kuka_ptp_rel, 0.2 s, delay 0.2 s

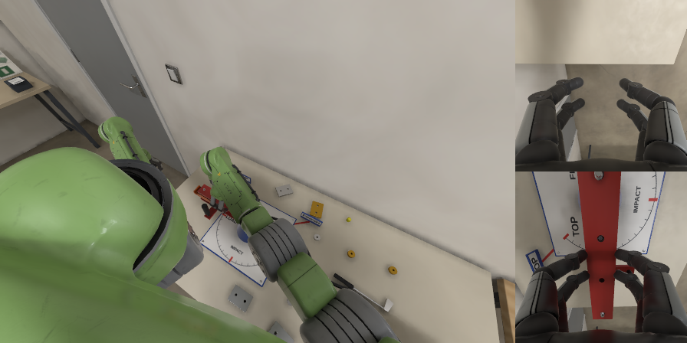R joints -63 47 18 26 144 111 28, 349 339 177, -1 0 -100, -100 1 1, 37, tips 18 -26 146, 18 27 146, -18 27 146, -18 -26 146. L joints 68 21 46 34 44 -126 -26, 279 701 193, 0 0 -100, -100 3 0, 51, tips 19 34 146, 18 -34 147, -18 -34 147, -18 34 146. Torso joints 826. Base. Camera 97 44 865, 52 31 -80, 51 -86 0

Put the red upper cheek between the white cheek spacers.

R: PTP_REL {A1 -0.02, A2 0.59, A3 -1.21, A4 -0.24, A5 0.61, A6 -1.21, A7 0.62}
R: GRIP(22.5)
L: GRIP(51.9)
